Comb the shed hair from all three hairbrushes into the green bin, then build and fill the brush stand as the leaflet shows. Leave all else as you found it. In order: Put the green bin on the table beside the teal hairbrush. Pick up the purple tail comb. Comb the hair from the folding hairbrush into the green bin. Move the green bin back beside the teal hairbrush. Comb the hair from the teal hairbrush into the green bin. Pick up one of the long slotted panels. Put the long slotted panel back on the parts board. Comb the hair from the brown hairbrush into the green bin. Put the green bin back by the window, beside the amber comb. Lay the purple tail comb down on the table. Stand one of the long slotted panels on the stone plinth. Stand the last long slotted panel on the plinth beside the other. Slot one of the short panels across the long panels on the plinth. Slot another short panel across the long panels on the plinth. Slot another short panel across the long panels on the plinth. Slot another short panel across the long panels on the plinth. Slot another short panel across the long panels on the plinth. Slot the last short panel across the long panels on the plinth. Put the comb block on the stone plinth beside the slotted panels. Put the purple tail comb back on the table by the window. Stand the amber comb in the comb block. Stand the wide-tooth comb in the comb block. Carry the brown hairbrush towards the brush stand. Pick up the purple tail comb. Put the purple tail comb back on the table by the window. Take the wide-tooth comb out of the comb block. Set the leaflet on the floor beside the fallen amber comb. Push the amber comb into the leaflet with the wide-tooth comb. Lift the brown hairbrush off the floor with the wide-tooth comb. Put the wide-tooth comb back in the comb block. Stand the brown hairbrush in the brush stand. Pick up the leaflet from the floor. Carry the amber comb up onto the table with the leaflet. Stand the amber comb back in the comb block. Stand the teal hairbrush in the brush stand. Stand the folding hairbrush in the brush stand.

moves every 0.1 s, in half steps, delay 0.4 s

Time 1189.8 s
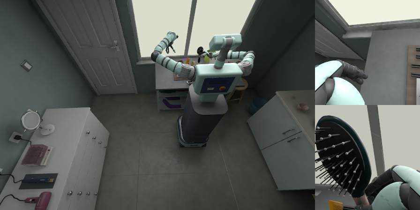C555 R612738584415552508504491600009t513528604i517549606m503550605e711698522 L529714575541589482568457441081t513509604i517412605m503412605e489678506

R498522494t501518493m501493497
R500512496
R500504498
hold
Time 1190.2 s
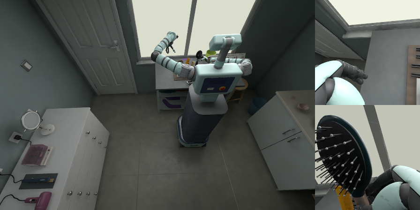C555 R609748580409541505505499600009t513528604i517549606m503550605e709715518 L529714575541589482568457441081t513509604i517412605m503412605e489678506

hold
R502498498502502498500
R502500498502504498500
R500500496500506498500
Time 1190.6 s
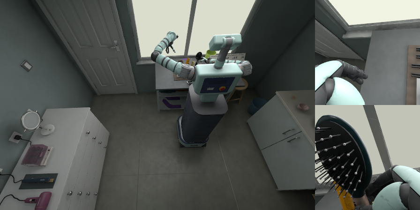C555 R608751580408540505505500600009t512528604i517549606m504550605e708719516 L529714575541589482568457441081t513509604i517412605m503412605e489678506

R500502496500506498500
R500504496500506498500
R500504496502508498500
R500506496502508498500
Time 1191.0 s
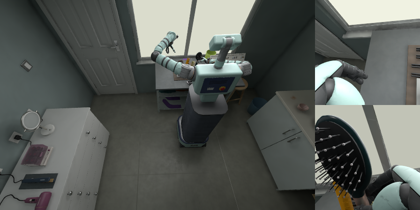C555 R609752580409541507507499600009t512528604i517549606m504550605e708719516 L529714575541589482568457441081t513509604i517412605m503412605e489678506

R500508498
R500510498500502498500
R500514498t503519493
R502514498
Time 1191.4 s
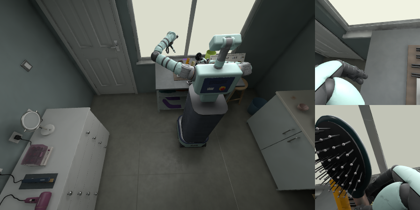C555 R608753580410543512513498599009t512528604i517549606m504550605e707722514 L529715575541589482568457441081t513509604i517412605m503412605e489678506

R502510498
R502506498
R502504496
hold
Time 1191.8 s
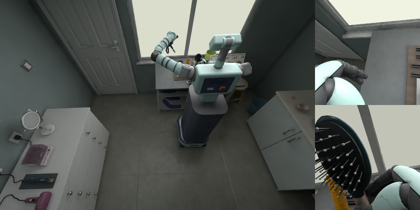C555 R608757580411544513514498599009t512528604i517549606m504550605e706725513 L529715575541589482568457441081t513509604i517412605m503412605e489678506

R500498498
hold
hold
R502502498
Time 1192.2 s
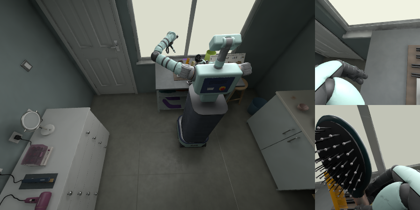C555 R608759580411544513514498599009t512528604i517549606m504550605e705726512 L529715575541589482568457441081t513509604i517412605m503412605e489678506

R502510496
R500520496502502502500
R500528498
R502530498
R504528498500502502500
R504524498502502504500
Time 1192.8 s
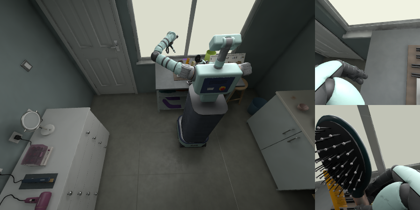C555 R608760580411544513514498599009t512528604i517549606m504550605e705728512 L529715575541589482568457441081t513509604i517412605m503412605e489678506

R504520498502502504500
R504516498500500504500
R504514496500500504500
R504510498500500504500
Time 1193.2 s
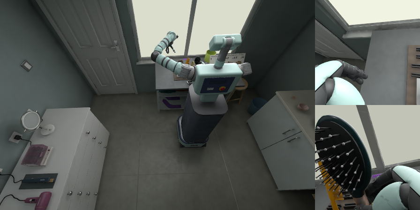C555 R608767580411542515515498599009t512528604i517549606m504550605e702734508 L529714575541589482568457441081t513509604i517412605m503412605e489678506

R502506498
hold
hold
Rt502514495i500490496m500495497
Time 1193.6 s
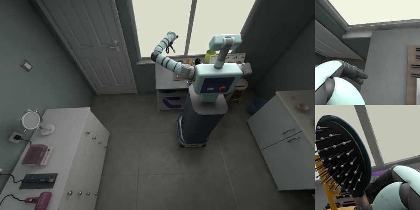C555 R609771580409539515516498599009t512528604i517549606m504550605e700739504 L529714575541589482568457441081t513509604i517412605m503412605e489678506

Rt501505499i500497499m500498499
Rt500499500i500501500m500501500
Rt500499500i500501500m500501500
Rt500499500i500502500m500502500
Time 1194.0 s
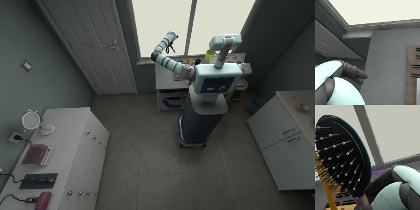C555 R609772580409538515516498599009t513528604i517549606m504550605e699740503 L529714575541589482568457441081t513509604i517412605m503412605e489678506

Rt500498500i500502500m500503500
Rt500495499i499507499m500506500
Rt500490499i500511499m500510500
Rt500486500i500515500m500514500
Rt500490500
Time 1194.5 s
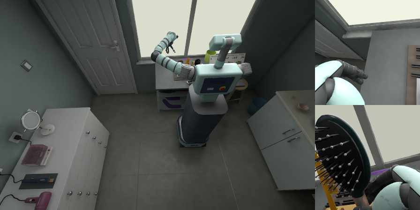C555 R609773580409539515516498599013t513526605i517551606m503551605e699740503 L529715575541589482568457441081t513509604i517412605m503412605e489679506

Rm500506500
Rt500498500
hold
hold
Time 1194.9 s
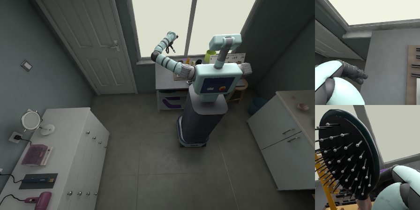C555 R609773580409539515516498599032t513517604i517561605m503562605e699740503 L529715575541589482568457441081t513509604i517412605m503412605e489678506

Ri501500500
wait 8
R506496496500504502500
R512496496500506502500
R520494494500510500500
R526492490500514500500
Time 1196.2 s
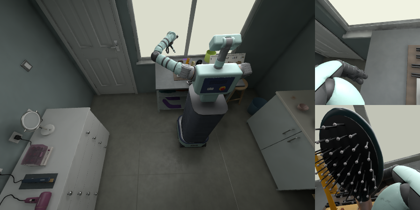C555 R609773580409539515516498599044t513511604i518567606m503568605e699740503 L529715575541589482568457441081t513509604i517412605m503412605e489678506

R530492488500520500500
R528492486502524500500e503522464
R526492484502526500500e497526460
R526490478500526500500e489534446
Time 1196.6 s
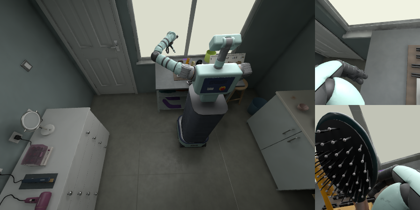C555 R611772580410538519520498598044t513511604i518567606m503568605e700741501 L529715575541589482568457441081t513509604i517412605m503412605e489678506

R523486464500524500500e485540432
R519480450502522500500e485536428
R515478438502520500500e489530428
R511476432500518502500e491524430
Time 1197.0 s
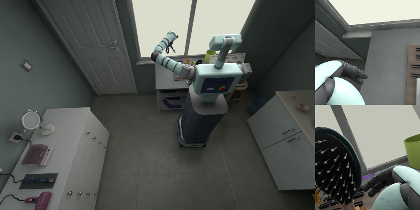C555 R618771578414538534536498593044t513511604i518567606m503568605e702745493 L529714575541589482568457441081t513509604i517412605m503412605e489679506

R507480446500512502500e491516446
R503486464502508500500e493510464 L502496498
R502494482502504500500
hold
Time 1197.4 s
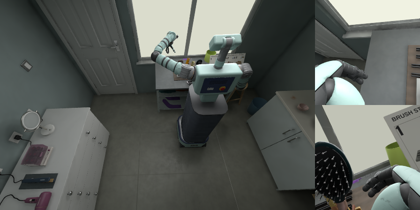C555 R623768568421539548552498586044t513511604i518567606m503568605e700753477 L529714575541589482568457441081t513509604i517412605m503412605e489678506

hold
R500496498
R502498496t500498500i500502500m500502500
R508504490498496496500
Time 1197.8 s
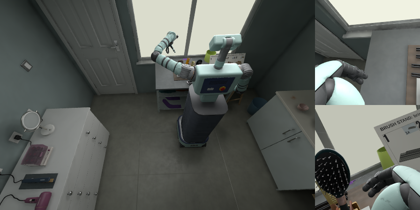C555 R624765560425538554557498582044t513511604i518567606m503568605e698755469 L529714575541589482568457441081t513509604i517412605m503412605e489679506

R516510484496490490500m500501500
R528520474492482484500
R535530465488476478500
R529532462488470470500
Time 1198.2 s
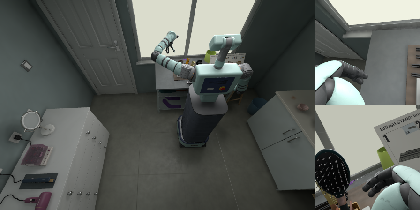C555 R624765560425538554557498582044t513511604i518568606m503568605e698755468 L529714575541589482568457441081t513509604i517412605m503412605e489679506

R517528464489468464500e561442547
R494522472491468460500e535452561
R474514478495470458500e509468568
R462508481497470458500e491478572
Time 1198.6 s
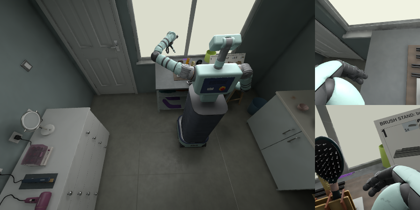C555 R628769556424548544549497587047t513509604i518569606m503569605e709749470 L529714575541589482568457441081t513509604i517412605m503412605e489679506

R456506485499470456500e477486574
R454504485499470456500e465492573
R454504485499472458500e457494569
R456506491497472460500
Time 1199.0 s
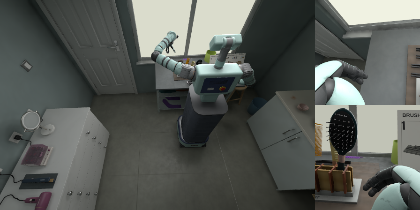C555 R629777548435573522523492597047t513509604i518569606m503569605e717740481 L529714575541589482568457441081t513509604i517412605m503412605e489678506

R458510501495472462500
R464518509492478470500
R474526514490484478500
R482532514492488486500
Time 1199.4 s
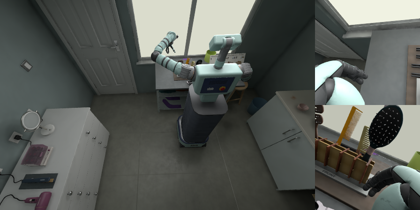C555 R619779544458590510499489599047t513509604i518569606m503569605e710738496 L529715575541589482568457441081t513509604i517412605m503412605e489679506

R488534510494492492500
R494526504
R498516500
R500508498
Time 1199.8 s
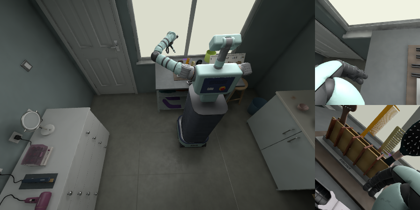C555 R612784546480598499480496598047t513509604i518569606m503569605e699736507 L529715575541589482568457441081t513509604i517412605m503412605e489678506

hold
hold
hold
R500504496
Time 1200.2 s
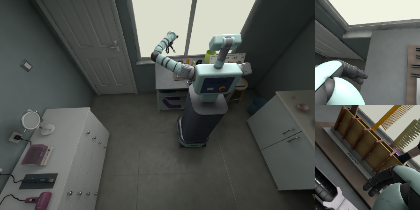C555 R610790547484599496476500597047t513509604i518569606m503569605e695737509 L529714575541589482568457441081t513509604i517412605m503412605e489678506

R500512496
R498522496e494504500
R496528496
R496528498
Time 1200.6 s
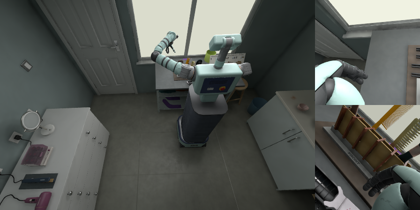C555 R610792547484599496476500597047t513509604i518569606m503569605e695737509 L529714575541589482568457441081t513509604i517412605m503412605e489678506

R498526498
R498518498
R500510496
R500504498
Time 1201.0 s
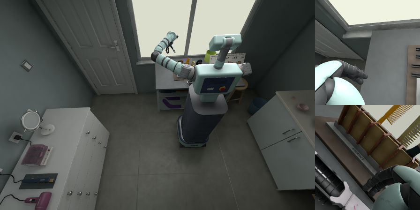C555 R609797547484599496476500597047t513509604i518569606m503569605e694739508 L529714575541589482568457441081t513509604i517412605m503412605e489679506

hold
hold
hold
hold
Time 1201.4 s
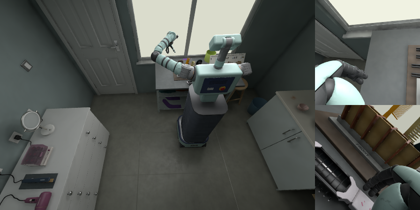C555 R609801547484599496476500597047t513509604i518569606m503569605e692741507 L529714575541589482568457441081t513509604i517412605m503412605e489678506

Rt500503500i500497500m500497500
Rt500506500i500495500m500495500
R502498498m500495500
Rt500505500i500495500m500495500
Rt500504500i500494500m500495500
Rt500504500i500494500m500495500
Rt500504500i500494500m500495500
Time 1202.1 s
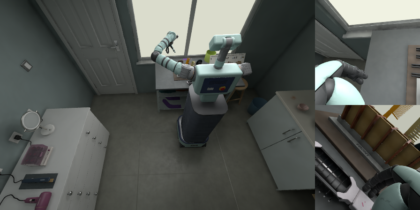C555 R608801547484599496476500597040t513513604i518566606m503566605e692741507 L529714575541589482568457441081t513509604i517412605m503412605e489678506

Rt500504500i500494500m500495500
Rt499500500i500499500m500499500
Rt500505499i499496499
Rt501511498i499494498m500498499
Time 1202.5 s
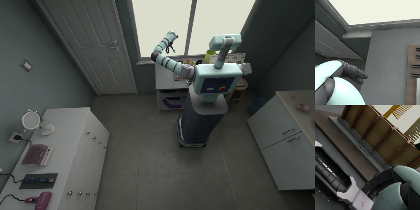C555 R608802547484599496476500597030t513517604i518559606m503560605e692741507 L529714575541589482568457441081t513509604i517412605m503412605e489678506

Rt501515496i499491497m500496498
Rt501514497
Rt501514497i500490498m500495499
R502498498
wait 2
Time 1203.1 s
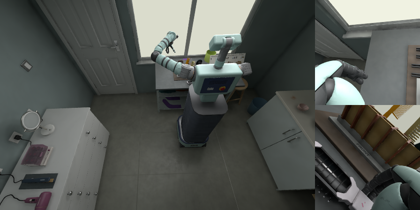C555 R608802547484599496476500597026t513519604i517557605m503558605e692741507 L529714575541589482568457441081t513509604i517412605m503412605e489678506

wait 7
R500494498
R500486498
R502476498
R502464498
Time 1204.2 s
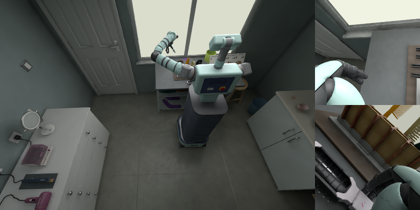C555 R608802547484599496476500597026t513519604i518557606m503558605e692741507 L529714575541589482568457441081t513509604i517412605m503412605e489678506

R502454498e508484514
R502450500e508482516
R502452500e506486512
R500464498e504490508
